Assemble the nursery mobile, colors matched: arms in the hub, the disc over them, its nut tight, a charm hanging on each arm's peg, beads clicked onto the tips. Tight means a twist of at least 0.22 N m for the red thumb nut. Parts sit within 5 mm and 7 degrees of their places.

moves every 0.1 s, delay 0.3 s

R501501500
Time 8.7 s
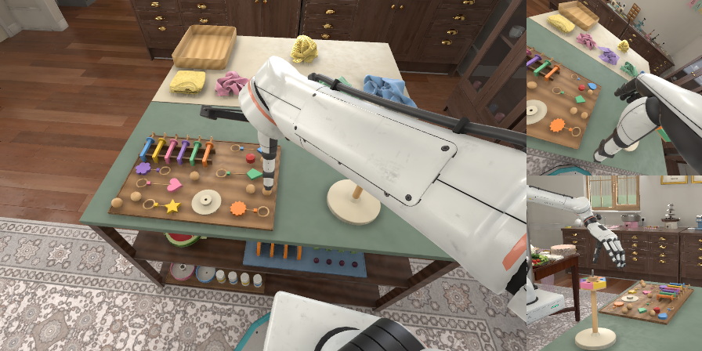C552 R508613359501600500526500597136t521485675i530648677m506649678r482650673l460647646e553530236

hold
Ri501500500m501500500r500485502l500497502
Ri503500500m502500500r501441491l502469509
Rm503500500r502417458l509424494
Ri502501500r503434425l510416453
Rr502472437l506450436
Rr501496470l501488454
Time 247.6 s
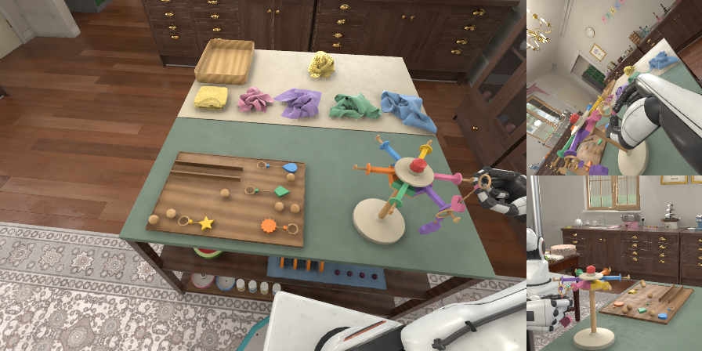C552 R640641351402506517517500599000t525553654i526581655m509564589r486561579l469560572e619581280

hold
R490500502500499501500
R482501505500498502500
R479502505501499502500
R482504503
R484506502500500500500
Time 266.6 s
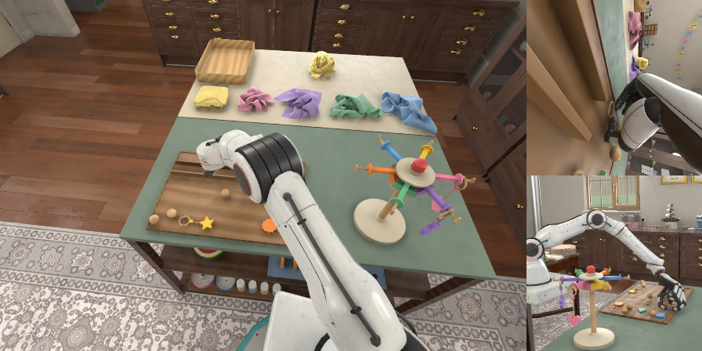C552 R508697421573567492511499599009t524545654i525588656m509562606r486557594l469556585e501584324

Rt501498500i501495500
Rt501500499i500498499
Rt501506497i501494497m500500497r500500497l501500497
Rt502512495i502489495m500499495r500500496l501501496
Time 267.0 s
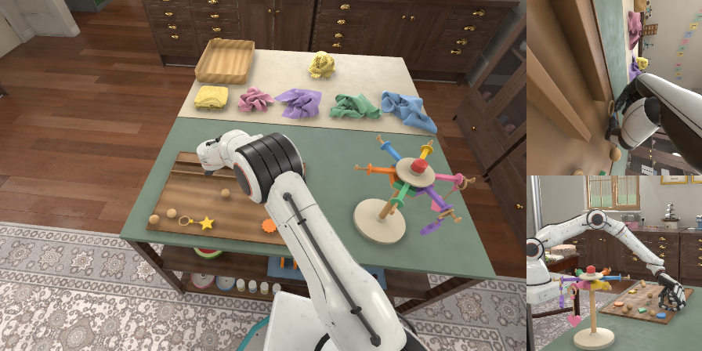C552 R508697421573567492511499599004t523549655i525585657m509562605r486557594l469556585e501584324

Rt502513494i502488494r500500496
Rt502511496i502489495m500500495r500500496l501501496
Ri502489496m500500495r500500496
Rm500500496r500501496l501501497
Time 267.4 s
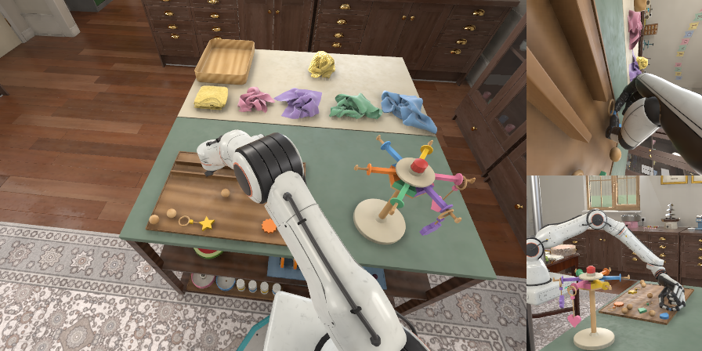C552 R508697421573567492511499599000t524553652i526581654m509561601r486557590l470556581e501585324

Ri502488495m500500496r500501496l500501497
Rt501511496m500500496r500501496l500501497
Ri502488495m500500496r500501496l500501497
Rt502511495m500501497r499501497l500501497
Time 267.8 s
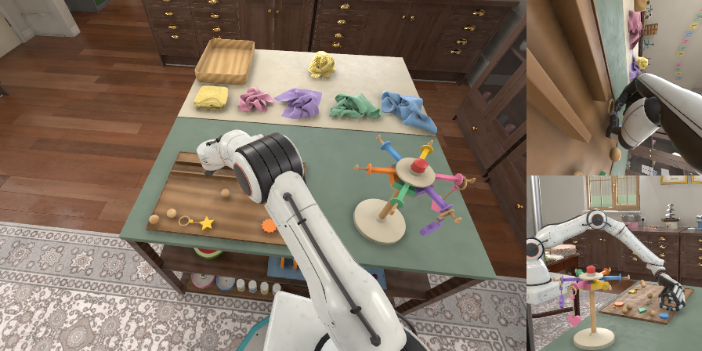C552 R508697421573567492511499599000t524553653i526581655m509561596r486558586l470557577e501585324

hold
Rt502512495i502487494m500502498r499502498
hold
hold
R502497497
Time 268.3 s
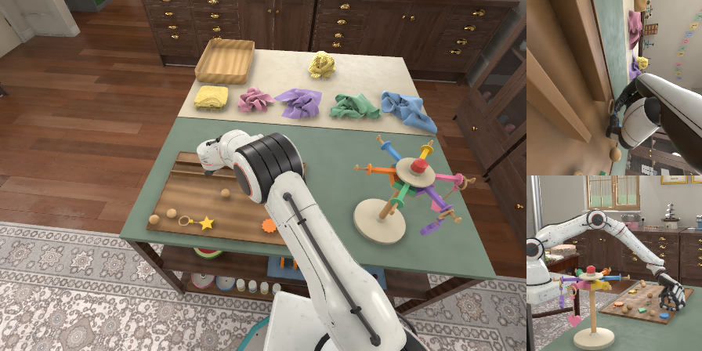C552 R508697421573567492511499599000t524553653i526581655m509563590r486560580l469559573e501585324

R503487497
R503472498t502510496i502489495m500501499r500502499l500500499
R504461499499499501500t501506498i501493497
R512456502493498504500t501504499i501494498
R523454505487496508500t501506498i501493497
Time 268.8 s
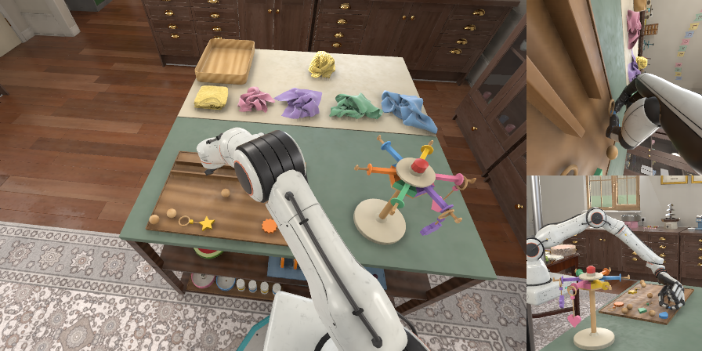C552 R509693421574567492511500599000t524553653i526580655m509563589r485560580l469559573e502583323

R532460506482494511500t501508496i501492496
R536468505479493513500t501509495i502490495
R535475505479492513500t501511495i502489494
R533479503481492513500t502512495i503488494
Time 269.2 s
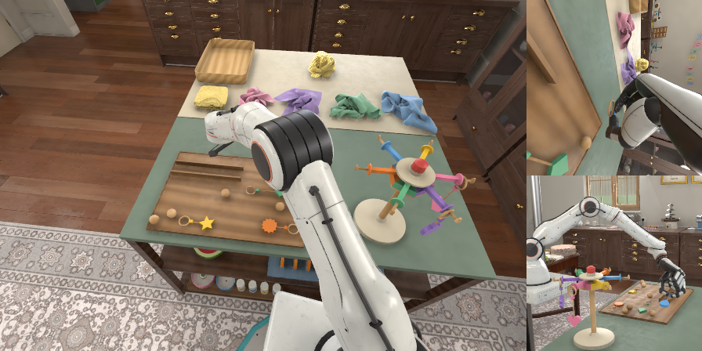C552 R514677422570570488507510599000t524552654i526580656m509564588r486562579l468559572e510568319

R531483500482491513500t502513494i502487493
R531483498483490514500
R531482496484489515500i502487493
R532481495486487516500
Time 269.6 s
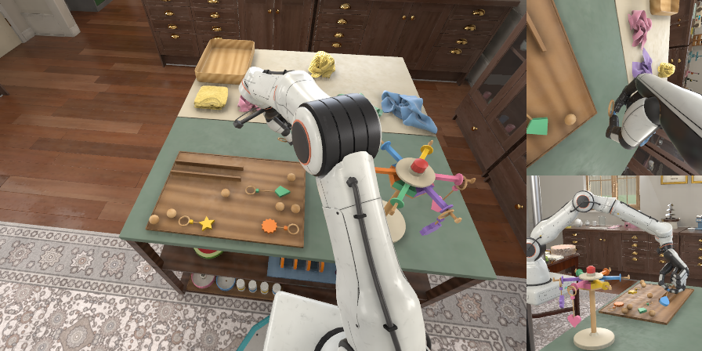C552 R530664422559576472489542590000t524553654i527580656m509564588r486562579l468559572e524561319

R533480493488485517500
R533479491491483518500
R533477490494481519500
R533476490496480519500
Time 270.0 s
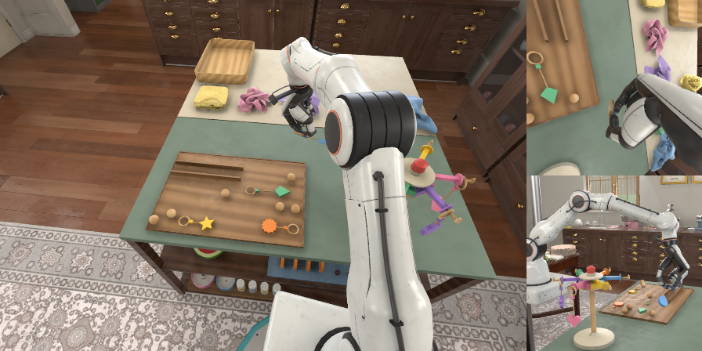C552 R542657420548580464462556574000t524553654i526580656m509564588r486562579l468559572e536561321

R534476491498479519500
R534477491499478519500
R535478491500479519500
R536479491501479519500
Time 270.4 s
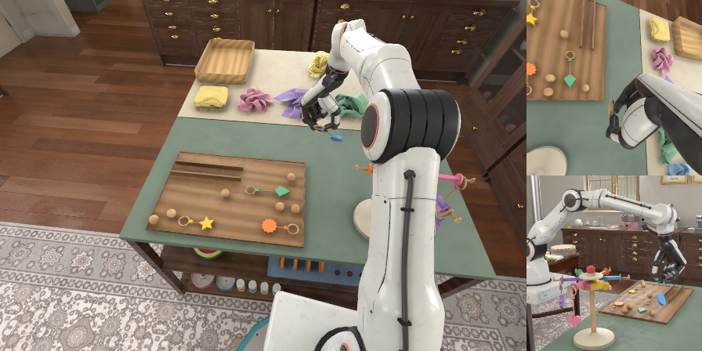C552 R556647416535589471429546553000t524553654i526580656m509564588r486562579l468559572e548559320

R535483490501480518500
R533487488500481516500
R531493485500484514500
R528498482499487511500
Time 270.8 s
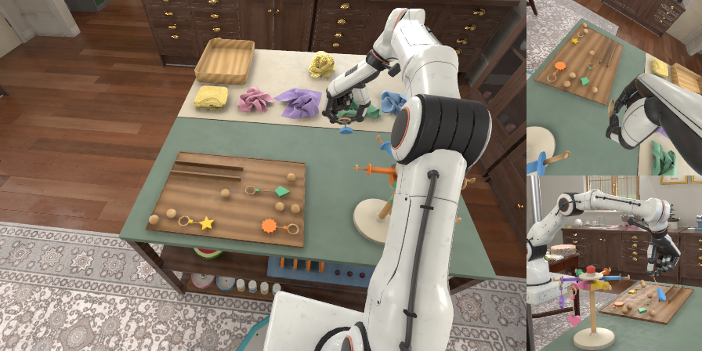C552 R569637414517597483406521526000t524553654i526580656m509564588r486562579l468559572e561563321

R520503482499491507500
R512507485498496503500
R505506489498499501500
Rt502512495i502488494
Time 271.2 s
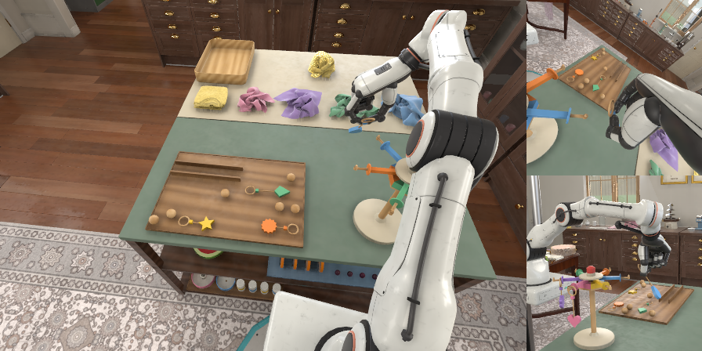C552 R581634408502599488400502504000t524553654i526580656m509564588r486562579l468559572e572573324

Rt502511496i502489495
Rt501506498i501493497
Rt501505498i501494497
hold
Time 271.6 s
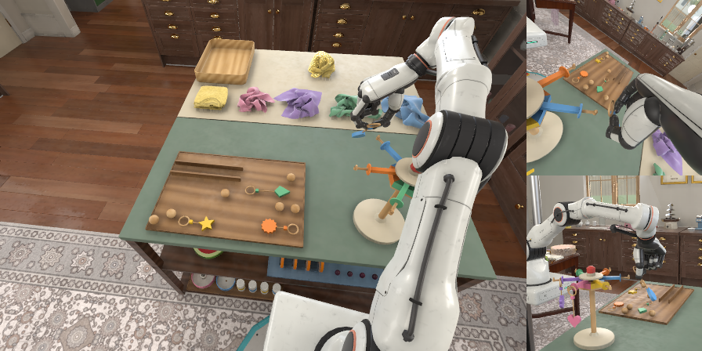C552 R583636404500599487400500502000t524553654i526580656m509564588r486562579l468559572e574572323

hold
R499501498
hold
hold
hold
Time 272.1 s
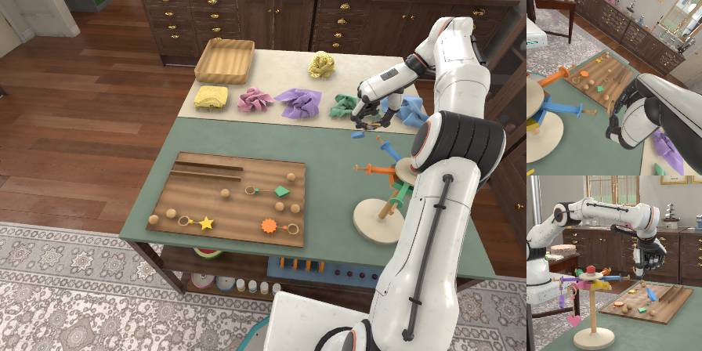C552 R583636404500599486400500502000t524552654i526580656m509564588r486562579l468559572e574573323

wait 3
R506503495500501501500
R512507491499503501500
R512510487t501507497i501493497
R506510485
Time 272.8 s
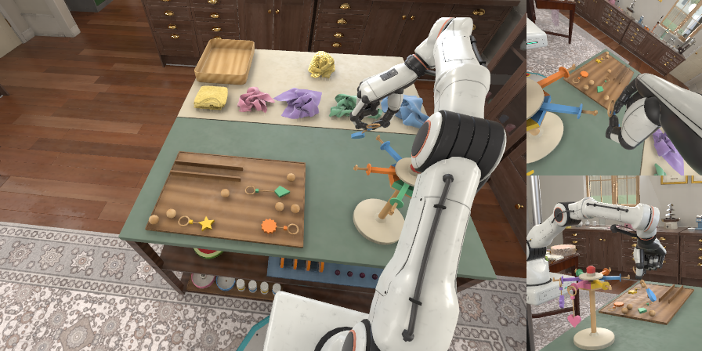C552 R583636404500599486400500502000t524552654i526580656m509564588r486562579l468559572e574573323

R503510485t502508497i502492496
R503510487t502510496i502490495
R503510491t502508497i502492496
R502510494t501507497i501493496
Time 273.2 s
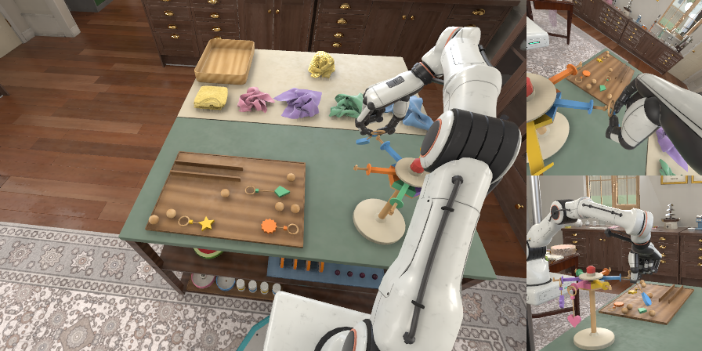C552 R587640400499599485400499504000t524552654i526580656m509564588r486562579l468559572e576569320

Rt501506498i501494497
R500502498
hold
hold
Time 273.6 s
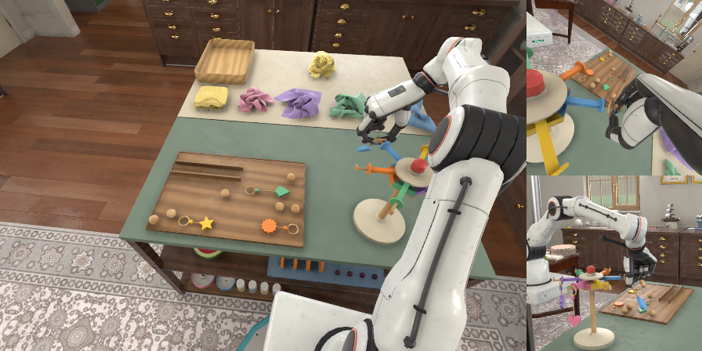C552 R588644396499599485400499504000t524552654i526580656m509564588r486562579l468559572e576566318

hold
Rt501505498i501495498
Rt500502499i500498499
Rt500499500i500501500
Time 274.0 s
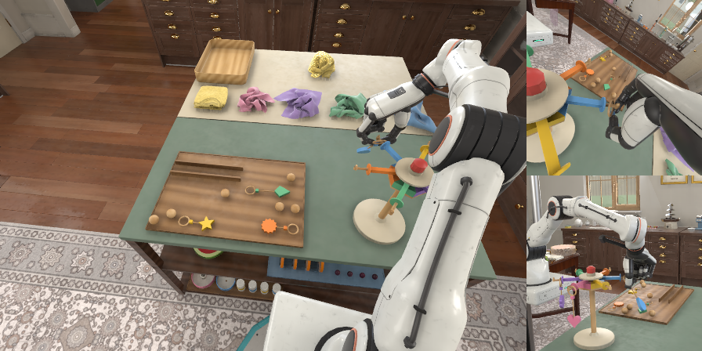C552 R588644396499599485400500504000t524552655i526580656m509564588r486562579l468559572e576566318

Rt500499500
Rt500498500i500502500
Rt500498500i500502500
Rt500494500i499506500m500499503r500499502l500499502
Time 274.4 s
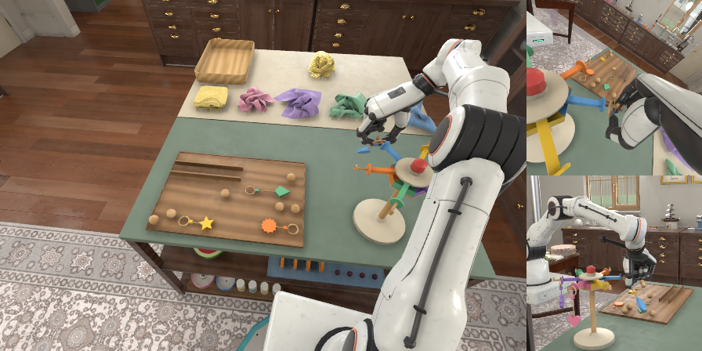C552 R588644396499599485400500504000t524551655i526581657m509564588r486562579l468559572e576566318

Rt500494500i499506500m500499508
Ri499505500m500499508r500497508l501499506
Rm500500509r500498505l502496506
Rm500499508r500498509l501498507
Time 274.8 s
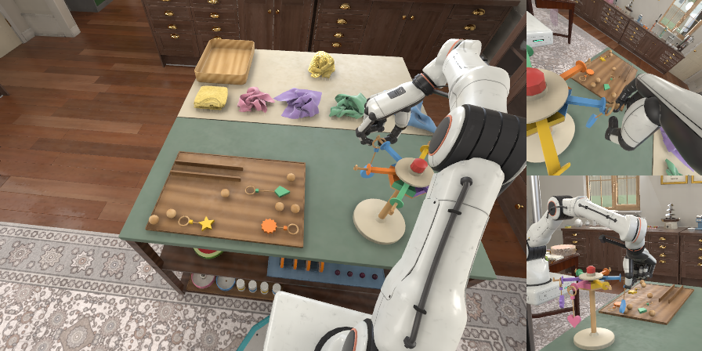C552 R588644396499599485400500504004t524549655i526583657m509564589r486562579l468559572e576566318

Rm500499507r500499507l501499506
R500498499m499500503r500499506
R500490499m499500502l501500503
R500480499m500500501
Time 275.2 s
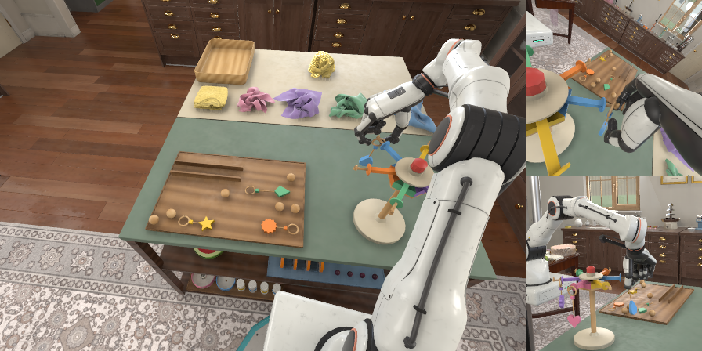C552 R588644396499599485400500504011t524543655i525590657m509562601r486558588l469555580e576566318

R500472498
R500469498
R500472499
R499479499
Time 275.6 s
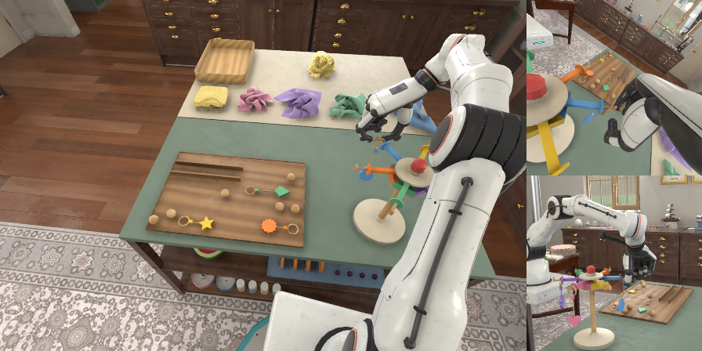C552 R588641396499599485400499504011t524543655i525590657m508562605r486557594l470555584e576565317

R499489498
hold
hold
R499501499
